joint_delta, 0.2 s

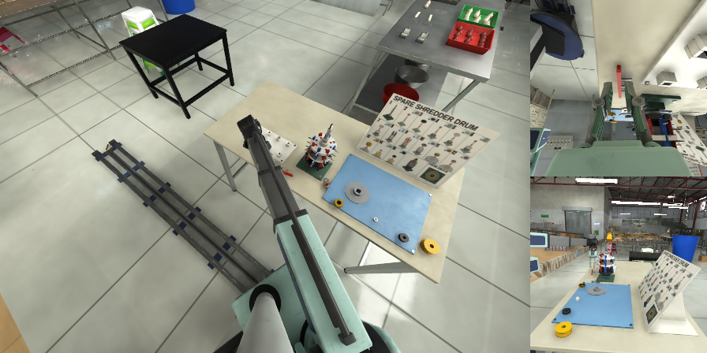R joints -77 85 147 147 -21 -107 132, 276 634 42, 25 -43 -87, 84 54 -3, 20. Torso joints 668. Base. Camera -10 226 783, 26 42 -87, 85 -53 0

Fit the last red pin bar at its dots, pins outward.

R501483501501503514504500 B500500500
